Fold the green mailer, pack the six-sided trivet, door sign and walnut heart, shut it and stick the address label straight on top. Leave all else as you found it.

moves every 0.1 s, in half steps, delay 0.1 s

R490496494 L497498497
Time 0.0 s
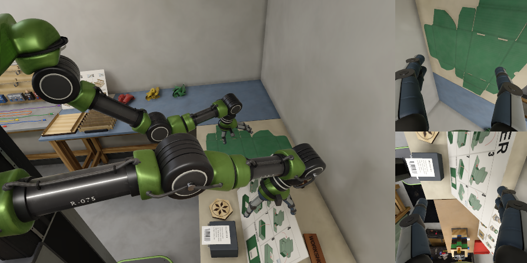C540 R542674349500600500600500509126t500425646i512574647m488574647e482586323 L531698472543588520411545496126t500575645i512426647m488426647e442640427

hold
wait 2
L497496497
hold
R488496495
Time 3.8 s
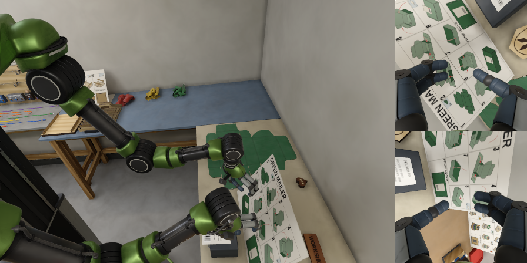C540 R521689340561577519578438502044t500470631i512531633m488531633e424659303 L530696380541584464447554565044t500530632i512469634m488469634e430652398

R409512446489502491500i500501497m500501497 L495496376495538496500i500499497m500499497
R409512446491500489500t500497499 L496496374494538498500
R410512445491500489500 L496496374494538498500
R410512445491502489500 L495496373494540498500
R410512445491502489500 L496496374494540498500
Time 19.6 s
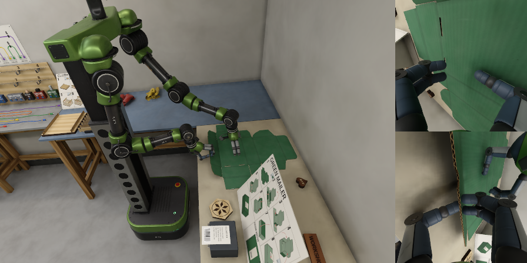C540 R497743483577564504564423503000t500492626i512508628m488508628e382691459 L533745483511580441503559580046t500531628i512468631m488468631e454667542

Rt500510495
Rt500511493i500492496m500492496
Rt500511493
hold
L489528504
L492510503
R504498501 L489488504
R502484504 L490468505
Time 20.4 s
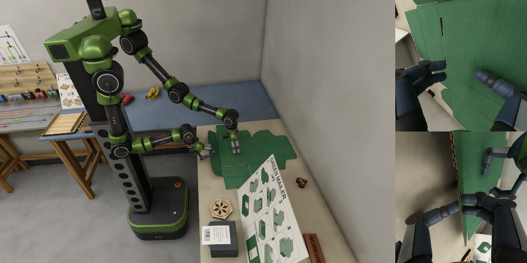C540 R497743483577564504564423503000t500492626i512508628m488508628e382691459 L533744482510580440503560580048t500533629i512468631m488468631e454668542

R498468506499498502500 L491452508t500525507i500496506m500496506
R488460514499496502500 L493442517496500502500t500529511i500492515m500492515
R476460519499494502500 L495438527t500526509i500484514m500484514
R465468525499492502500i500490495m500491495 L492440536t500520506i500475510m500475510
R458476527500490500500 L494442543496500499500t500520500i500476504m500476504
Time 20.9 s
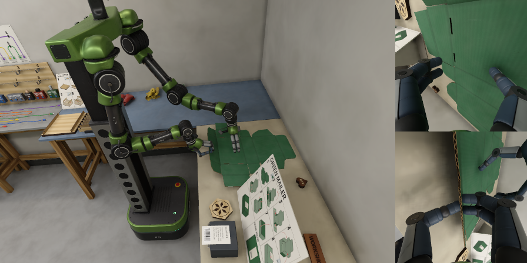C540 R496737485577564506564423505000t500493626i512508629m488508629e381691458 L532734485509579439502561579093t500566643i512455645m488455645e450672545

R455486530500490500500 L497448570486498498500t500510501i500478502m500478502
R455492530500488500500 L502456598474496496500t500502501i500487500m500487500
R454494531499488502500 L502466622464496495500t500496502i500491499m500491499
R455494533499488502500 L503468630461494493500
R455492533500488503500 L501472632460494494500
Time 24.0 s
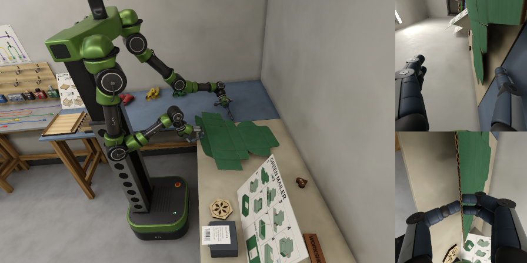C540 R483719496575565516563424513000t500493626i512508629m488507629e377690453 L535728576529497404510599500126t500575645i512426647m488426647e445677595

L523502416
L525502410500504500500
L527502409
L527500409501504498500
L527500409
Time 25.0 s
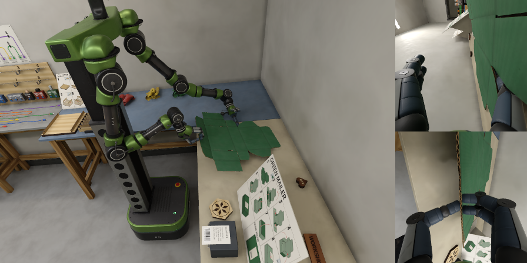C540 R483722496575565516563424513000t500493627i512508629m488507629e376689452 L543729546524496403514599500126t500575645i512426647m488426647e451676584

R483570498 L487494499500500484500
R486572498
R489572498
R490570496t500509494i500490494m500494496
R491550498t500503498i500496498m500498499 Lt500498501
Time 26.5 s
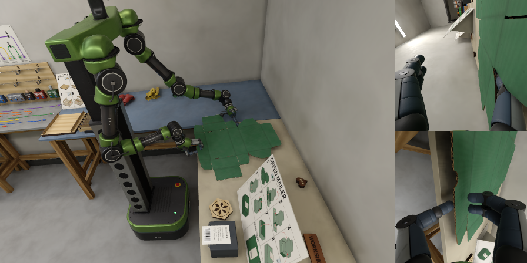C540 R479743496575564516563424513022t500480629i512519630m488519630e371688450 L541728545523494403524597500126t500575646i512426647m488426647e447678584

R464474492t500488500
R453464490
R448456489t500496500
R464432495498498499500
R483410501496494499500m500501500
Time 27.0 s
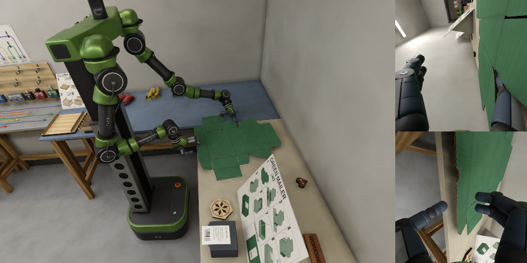C540 R473738494575565516563424513047t500468629i512531631m488531631e366686446 L541728545523494403524597500126t500575646i512426647m488426647e447678584

R502414513487484497500
R516434522481474494500 Lt500500501
R523462528477468493500 Lt500501500
R526480531474466493500
R526492531473464492500 Lt500499500
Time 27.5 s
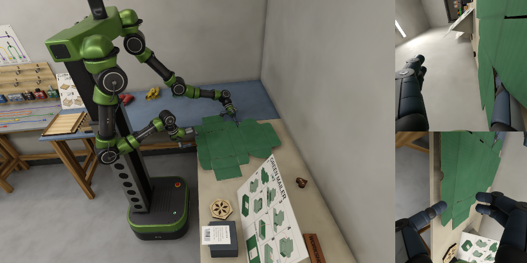C540 R473724497574564519559424528048t500467630i512532631m488532631e369686445 L542728545523494403524597500126t500575646i512426647m488426647e447678584

R525498532473464492500 L497498500t500499500
R525502532473464492500
R525504532473464492500
R526504531473464492500
R526504531473464492500
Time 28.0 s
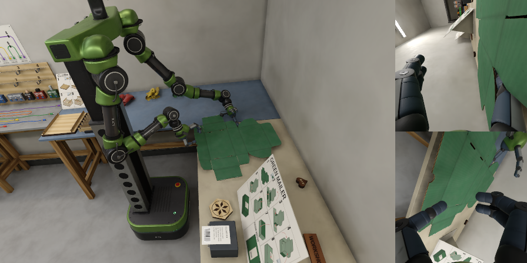C540 R478723504572564526543429556048t500467630i512532631m488532631e377689448 L541728545523494403524597500126t500575646i512426647m488426647e447678584

R526504531473464492500
R526504531471464493500
R526504531473464492500
R526504531473464492500
R525504530473464492500
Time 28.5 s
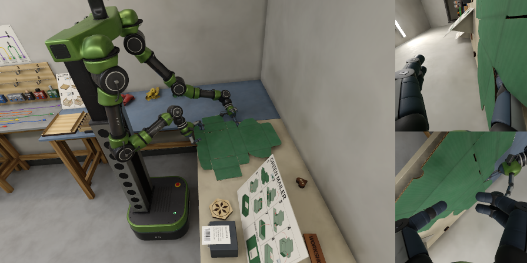C540 R484724511568566531522441578048t500467630i512532631m488532631e384691452 L541728545523494403524597500126t500575646i512426647m488426647e447678584

R525502532473464492500
R525504532473464492500
R526504531473464492500 Lt500500499
R526506531474464493500
R526508531474464493500
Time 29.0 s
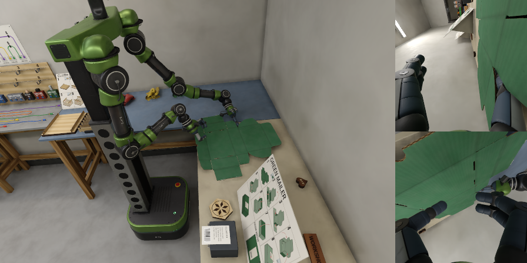C540 R490725517563569535497457590048t500467630i512532631m488532631e390692456 L541728545523494403524597500126t500575645i512426647m488426647e447678584

R525514532473464492500
R525526530473464492500 Lt500499501
R519554524478470494500
R512580516486480495500
R506582508
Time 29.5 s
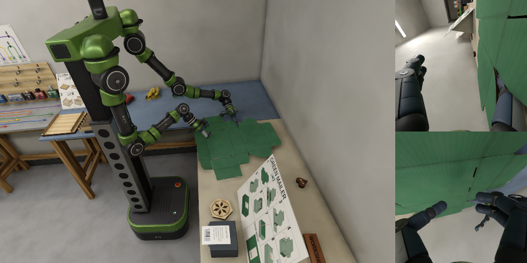C540 R495730524557573537471475593048t500467630i512532631m488532631e395692461 L542728545523494403524597500126t500575645i512426647m488426647e447678584

R500568503
R498552499500498500500
R496546499
R497544497
R498540499
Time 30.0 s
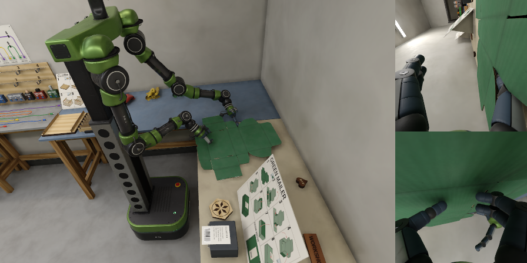C540 R496745525556574537467479592048t500467630i512532631m488532631e396692462 L541728545523494403524597500126t500575645i512426647m488426647e447678584

R498530499500500500500
R496526499t500498501
Rt500497502
Rt500496503 Lt500497502
Rt500496504 Lt500496502
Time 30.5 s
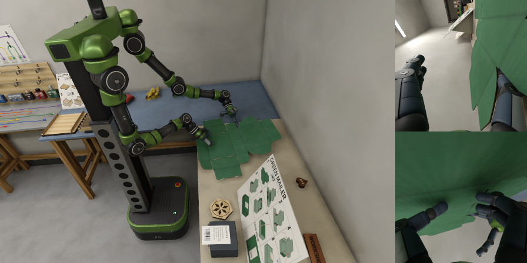C540 R497748525557573537466480592045t500470627i512532631m488532631e396692462 L541728545523494403523597500126t500577644i512426647m488426647e448678584

Rt500495504
Rt500494505 L500494497500502497500t500494503
Rt500494505 L501488487503508487500
Rt500493505 L500478479506516476500
Rt500493505 L490472478506520466500t500494502
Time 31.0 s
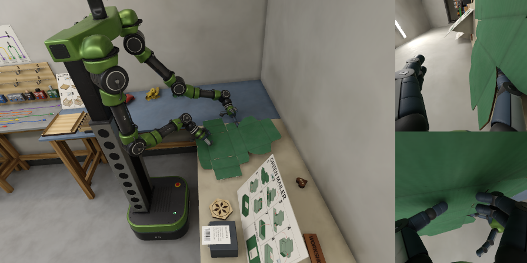C540 R497747525557573536466481592046t500469628i512532631m488532631e396692462 L541728545522494403525597500126t500577645i512426647m488426647e448678584

Rt500493505 L478472483506522460500t500494502
Rt500493506 L465474491507524461500
Rt500492506 L459474496508528464500t500495502
L456476499506530468500
Rt500491505 L455480500505532470500t500496502
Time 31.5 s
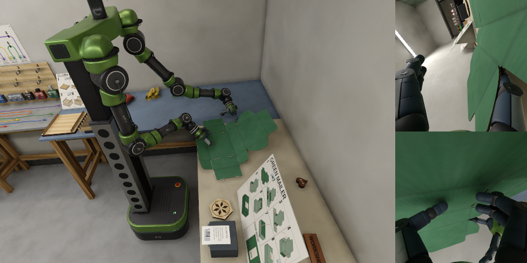C540 R496747525558573536466481592046t500469629i512532631m488532631e396692462 L536723543505496400548588499126t500574646i512426647m488426647e446679583

L456482504500530473500
L455482509493530478500t500497501
Rt500490505 L457484513483530483500
L459488517475528489500
L457492518473528492500t500498501
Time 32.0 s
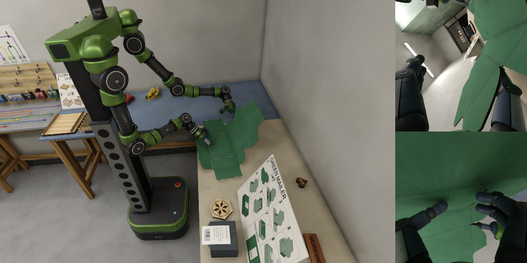C540 R496747525558573536466481592046t500469630i512532631m488532631e396692462 L527719544483496401562577486126t500574646i512426647m488426647e446679584

Rt500489504 L457494518474526496500
L453496514480526496500
L448498510486526498500
Rt500489504 L447504506493522499500
Rt500489504 L446512501499516502500
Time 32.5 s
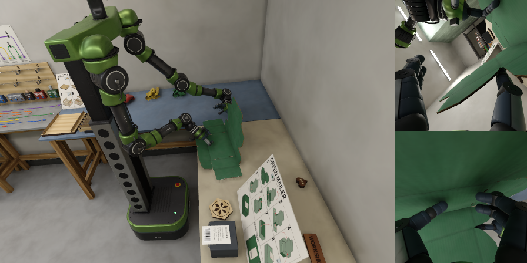C540 R496747525558573536466481592047t500468630i512532631m488532631e396692462 L518717547465481408561569462126t500576645i512426647m488426647e454673587

L449520498506512502500
Rt500488504 L450526493509510505500
L455532490515506508500
R497522497 L464534487518504510500t500499500
L493512496506500505500
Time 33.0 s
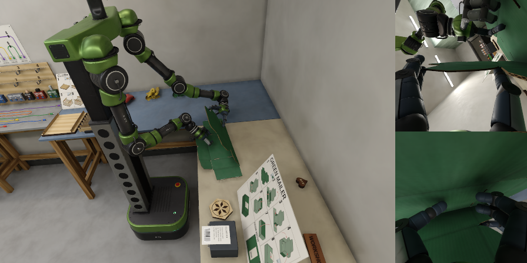C540 R496747526558573536466481592048t500467630i512532631m488532631e397692462 L507721547457483411557571459126t500572647i512426647m488426646e448678585

L524484506491498498500t500502499
L555468511487492497500t500503499i500502501
L573466508491484498500t500504499
L575478499502478501500
L569490491510472504500
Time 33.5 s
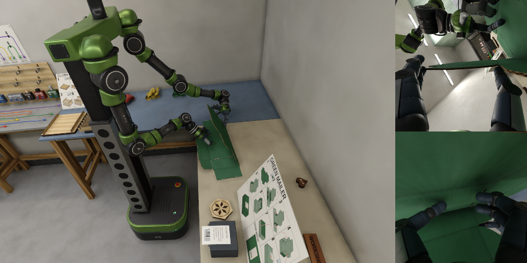C540 R496747526558573536466481592048t500467630i512532631m488532631e396692462 L512719548460481410559570459126t500574646i512426647m488426646e452675587

L557500484519472506500m500502501
L546506484524472506500t500497500i500503500
L531508519520480504500t500488500i500501500
L518506561
L506506599t500490499
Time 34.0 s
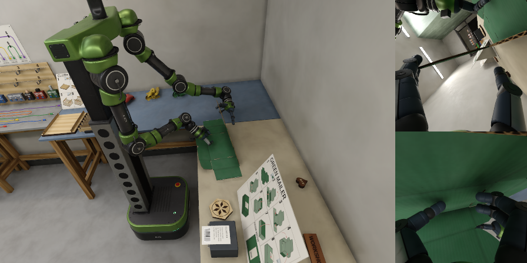C540 R496747526558573536466482592050t500465630i512532631m488532631e397692462 L524718548476490403562575477126t500571646i512424645m488416642e450676586

Rt500492504 L502504616t500490499
L499500592500500500500t500490499
Lt500489500
L498500517500502500500t500488500
Lt500488496
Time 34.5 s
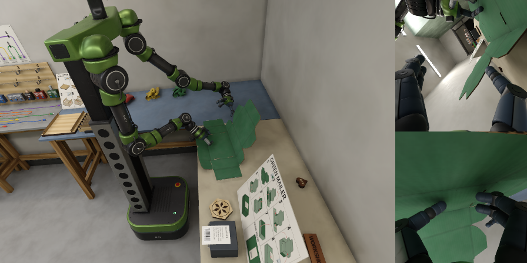C540 R496747526558573536466481592049t500466630i512532631m488532631e396692462 L525719566479492403562576480111t500554645i512426646m488426647e454671595

Lt500488492
Lt500487485
Lt500492497i500506502m500505502
Lt500501501i500503500m500503500
Lt500498495i500511500m500510500
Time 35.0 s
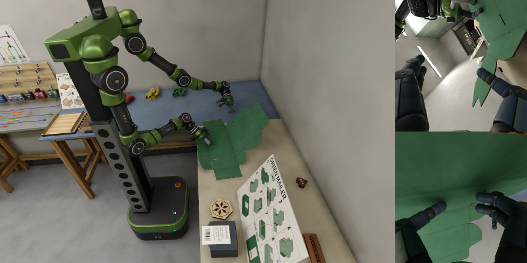C540 R496747525558573536466481592048t500466630i512532631m488532631e397692462 L525719566478492403562576480092t500535635i512427647m488426647e455670596

Rt500492503 L501500498t500498493i500510499m500509499
Li500511499m500510499
Lt500499497i500511500m500510499
Li500512500m500511500
Rt500492504 Li500512500m500511500
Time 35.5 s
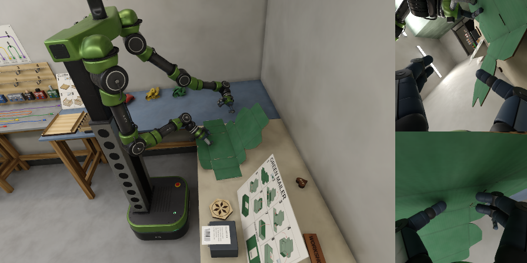C540 R496747525558573536466481592048t500466629i512532631m488532631e397692462 L525719566478492403562576480075t500534630i512442646m488441647e455670596

Li500512498m500512500
Li500512492m500511496
R497510497 L498504493503498503500i500513487m500512491
R497480497 L491508476513492506500i500510487m500513485
R497448497 L483514459523484513500t500494498i500503502m500505501
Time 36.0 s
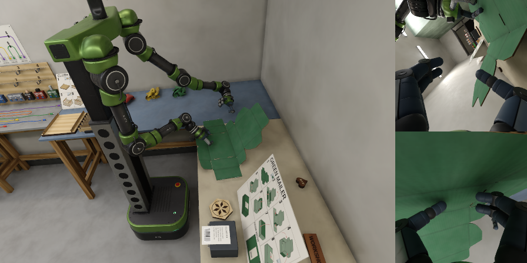C540 R496747525557574536466481592049t500466630i512532631m488532631e396692462 L525719566478492403562576480056t500533630i512462640m488459643e455670596

R498412496 L478514443531480516500t500499500i500499500m500499499
R495392496504502501500t500504498 L472514435534476519500t500498499i500501498m500500499
R486418488511512502500t500507497 L470514431535474520500t500495498i500507494m500507494
R479458479519524503500t500507497 L472516432535474520500t500502501i500502495m500503494
R474490469526532504500t500504498 L474518432535474520500t500503501m500501495
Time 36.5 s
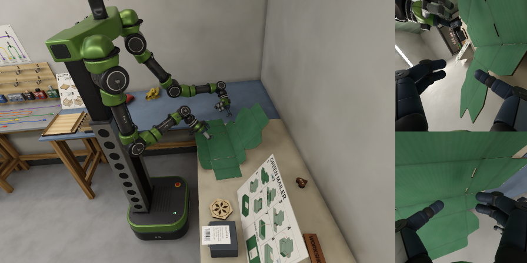C540 R496732525557574537468478592052t500463632i512532631m488532631e395693461 L522723556492511401553584505046t500530628i512468633m488466636e436684585

R474502466530536505500 L476520434535474520500m500499496
R472506465531538504500 L474520432537474519500
R469508465531540504500 L473520431537474519500
R469508465531540504500 L473518431538476520500
R469508465530538505500 L474520429537476522500
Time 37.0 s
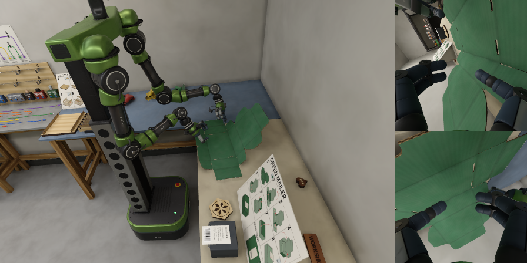C540 R491732518564568536493458591048t500467630i512532631m488532631e390692456 L517728542506536407536586536048t500533629i512468631m488468631e421690576

R469508465530538505500 L476520431537474522500
R471508466530538505500 L476520431535474520500
R471508466532538506500 L476520431537474522500
R471508466532538506500 L476520431537476522500
R470506468530538505500 L476520431538476520500
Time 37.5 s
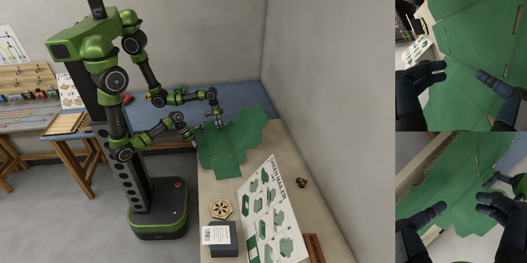C540 R485733511571563532519439577048t500467630i512532631m488532631e383691451 L512733527514561422514577562048t500533629i512468631m488468631e416691571

R468508467530538505500 L476520434537476519500
R471506466531538504500 L483514450528482514500
R471508466531538504500 L490506472515490508500
R470508468530538505500
R470506468530538505500
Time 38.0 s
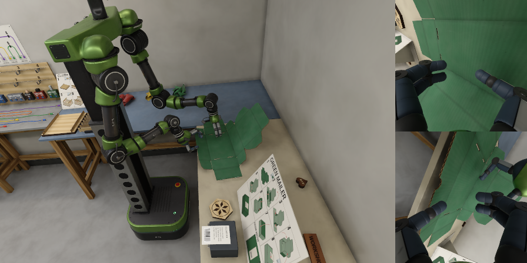C540 R479735504577559525540426554048t500467630i512532631m488532631e376688446 L509737516516578440495561579048t500533629i512468631m488468631e420690566

R470506468532538506500
R470506468532538506500
R470506468531538504500
R471506469529538504500
R480506477521528503500
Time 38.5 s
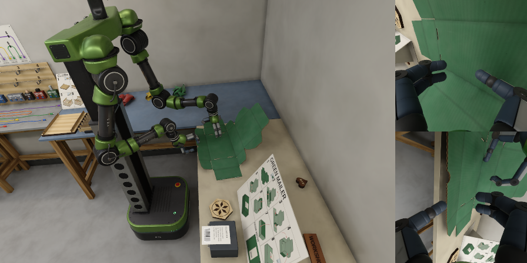C540 R473736497580558516554419523048t500467630i512532631m488532631e368685442 L508737516516579440494561579048t500533629i512468631m488468631e420690565

hold
R495500496
hold
hold
R497500500500500500500
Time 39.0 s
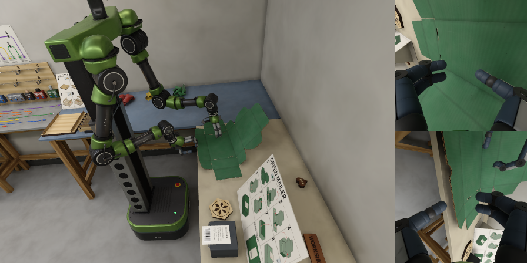C540 R471737494581558512557418508048t500467630i512532631m488532631e364684441 L509737516516579440494561579048t500533629i512468631m488468631e420690565

hold
L496498502
R496500502
hold
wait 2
L497514503
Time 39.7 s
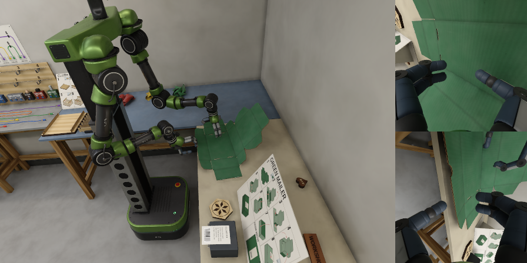C540 R471737494581558512557418508048t500467630i512532631m488532631e364684441 L508737516516579440494561579048t500533629i512468631m488468631e420690565

R500502500 L496530505
R509516502 L496540505
R519530506 L496540502
R535530509 L496538502
R547520510 L496534502
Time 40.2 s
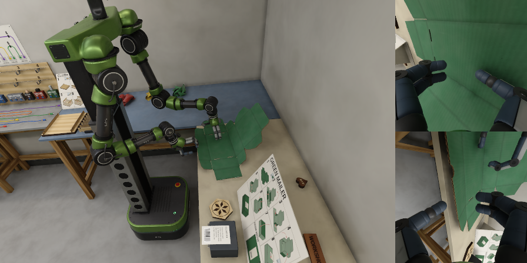C540 R473740494581558512557418508048t500467630i512532631m488532631e365684442 L508743516516579440494561579048t500533629i512468631m488468631e419690566

R556510509 L499524502
R557500508500502500500 L497516500
R546480506501502496500 L497512497499502502500t500505503
R534458503501500490500 L497510497t500507504
R531448504502500486500 Lt500509504
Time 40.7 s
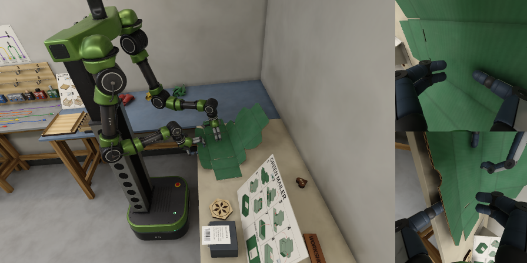C540 R483740496582557511556418508049t500466630i512532631m488532631e372688449 L508746517516579441495561579042t500527627i512468631m488468631e419690566

R533446505502500486500 Lt500510505
R540454506503500484500t500503499 Lt500511505
R549460508503500484500 Lt500512505
R553470509502500483500t500505499 Lt500513505
R557478510502500483500t500505499 Lt500514505
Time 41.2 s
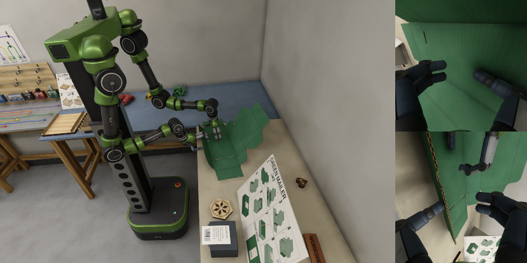C540 R491731496587548512547412506051t500464630i512532631m488532631e374689451 L508745516515579441495561579043t500528628i512468631m488468631e420690565

R560492510502500483500t500506499 Lt500515505
R563502510502500483500 Lt500515505
R562516509503500484500 Lt500516505
R550520507502500489500t500504500 Lt500517504
R511506502500500500500 Lt500517504
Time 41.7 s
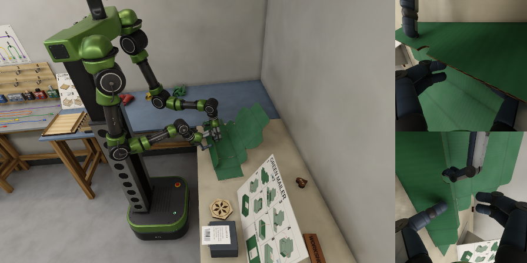C540 R503731498592538513537407505046t500469628i512532631m488532631e380690455 L508745516515579441495560580045t500530629i512468631m488468631e420690565

R469488496497500516500 Lt500518504
R443484492496500529500t500499501 Lt500518504
R437494487495500536500t500498501 Lt500519504
R444508485495500539500t500497501 Lt500519504
R451520483495500539500t500497501 Lt500519504
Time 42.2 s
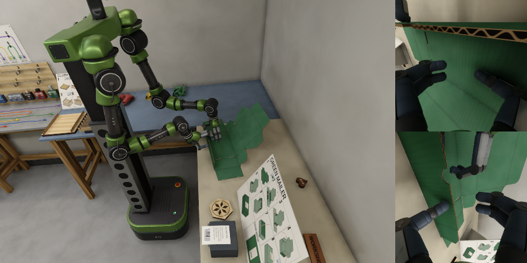C540 R496730497585551512550414507045t500470629i512532631m488532631e379690454 L508745516515579441495560579046t500531629i512468631m488468631e420690565

R459530480495500539500t500497501 Lt500520504
R465534480495500536500 L495516503
R476526485496502526500t500499500 Lt500521504
hold
R496504499499500507500
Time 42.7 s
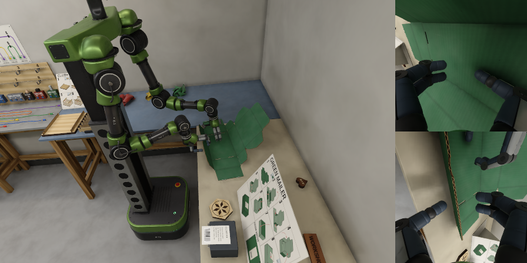C540 R488736493571569510569428509048t500467630i512532631m488532631e381691456 L508745516515579441495561579046t500531629i512468631m488468631e420690565

Lt500521504
R500500500 Lt500522504
hold
hold
R498496493500486497500
R496494483498472496500 Lt500522505
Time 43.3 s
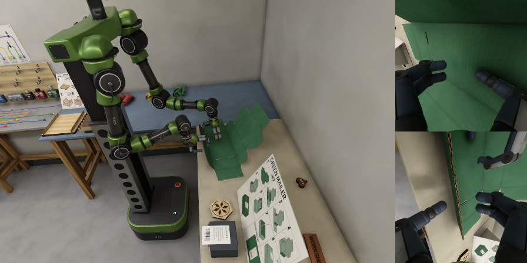C540 R488736492570571510570429510048t500467630i512532631m488532631e381691457 L508745516515579441495561579047t500532629i512468631m488468631e420690565

R494490476500460494500 Lt500523505
R493490475500456494500
R493490475500454494500
R493490475500454494500
R496490475500454494500
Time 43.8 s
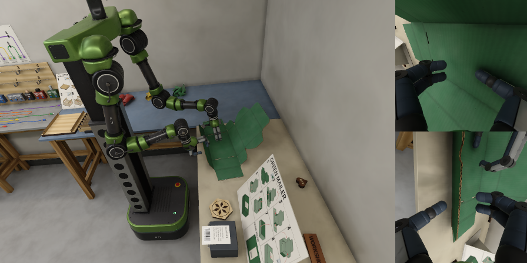C540 R486734488567568528563427527048t500467630i512532631m488532631e376690458 L508744516515579441495561579048t500533629i512468631m488468631e420690565

R496490475500454494500
R496490475501454493500
R496488475501456493500
R494488476500456494500 Lt500523504
R494490476500454494500
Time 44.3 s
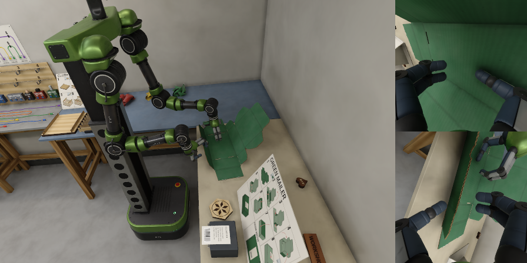C540 R485732483557565550547424545048t500467630i512532631m488532631e376690463 L508744516515579441495561579048t500533629i512468631m488468631e420690565

R496490475500454494500
R496490475500454494500
R496490475500454494500
R497490476500454494500
R496490478500454494500
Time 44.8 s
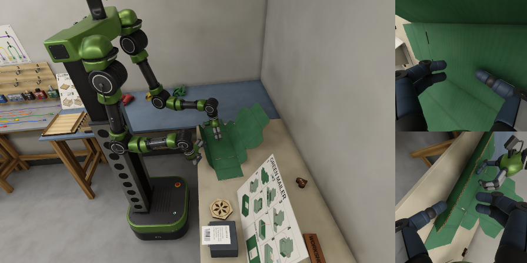C540 R484730478541563566527422557048t500467630i512532631m488532631e381691466 L508744516515579441495561579048t500533629i512468631m488468631e420690565

R497490476500456494500
R497488476500456494500
R496488478500454494500
R496490478500454494500
R496490478500454494500
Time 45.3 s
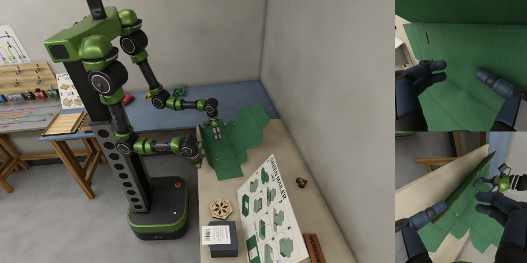C540 R482728473520561576504422562048t500467630i512532631m488532631e390692465 L508744516515579441495561579048t500533629i512468631m488468631e420690565

R499490477500454494500
R497494479500456494500
R498520487503468500500
R503550497505484507500
R520566507504494511500
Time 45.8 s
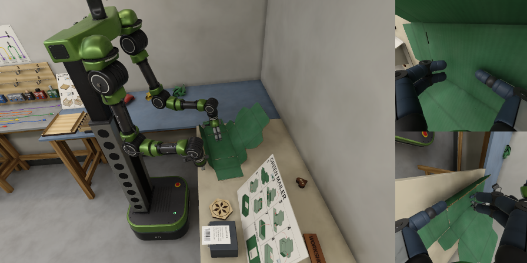C540 R481727468497560580481421559048t500467630i512532631m488532631e399692463 L508744516515579441495561579048t500533629i512468631m488468631e420690565

R538560512501498511500
R553532512 Lt500524504
R560506510
R563488510499502502500
R562484517497502503500
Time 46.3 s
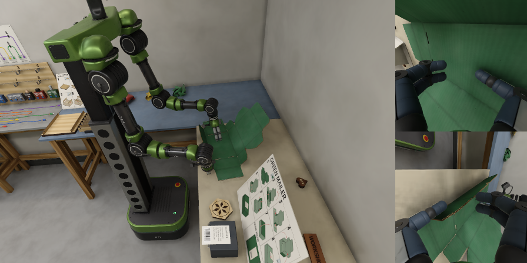C540 R488736470491559581485419557048t500467630i512532631m488532631e408692460 L508744516515579441495561579048t500533629i512468631m488468631e420690565

R560486526
R557488535496500502500
R551490545
R540492554 Lt500524503
R525494562
